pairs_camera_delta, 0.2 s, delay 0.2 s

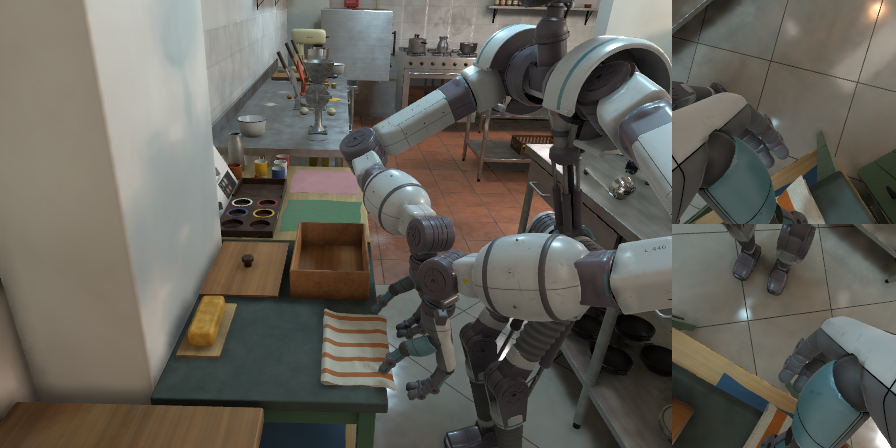R 135 230 1209, -70 64 32, 71 64 29, 65, tips 21 15 153, 30 101 155, 6 100 155. L 135 320 1016, -71 63 31, -71 -64 -30, 65, tips 22 -15 153, 30 -101 154, 5 -101 155. Camera 727, 2 -90 -43

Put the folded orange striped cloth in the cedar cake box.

R: position x=-22 y=+8 z=+4 rotation rx=+0.0 ry=+0.0 rz=-0.2 grip=-10 thumb thumb_x=+0 thumb_y=+5 thumb_z=+0 index index_x=+0 index_y=-5 index_z=+0 middle middle_x=+0 middle_y=-6 middle_z=+0 | L: position x=-22 y=+7 z=+4 rotation rx=+0.1 ry=+0.0 rz=-0.1 grip=-11 thumb thumb_x=+0 thumb_y=-6 thumb_z=+0 index index_x=+0 index_y=+5 index_z=+0 middle middle_x=+0 middle_y=+5 middle_z=+0
